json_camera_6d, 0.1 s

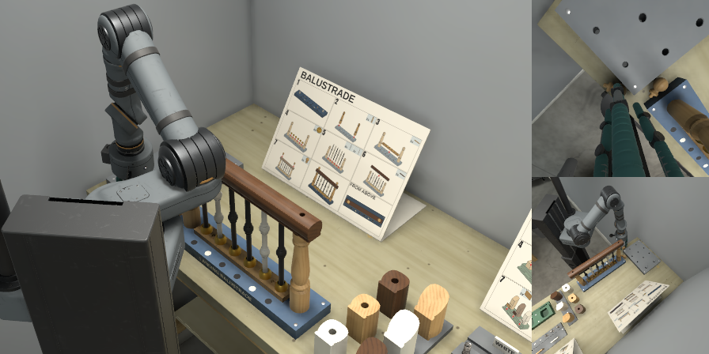R -318 78 1768, -3 74 68, 72 -45 53, 53. Base. Camera 2083, -1 -78 -63
{"arm": {"position": [-0.318, 0.078, 1.768], "rotation": [-0.695, -0.503, 0.515, 0.719, -0.454, 0.527], "gripper": 0.053}, "base": [0.000, 0.000, 0.000]}

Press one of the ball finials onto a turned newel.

{"arm": {"position": [-0.317, 0.078, 1.768], "rotation": [-0.694, -0.503, 0.514, 0.719, -0.454, 0.526], "gripper": 0.053}, "base": [0.000, 0.000, 0.000]}
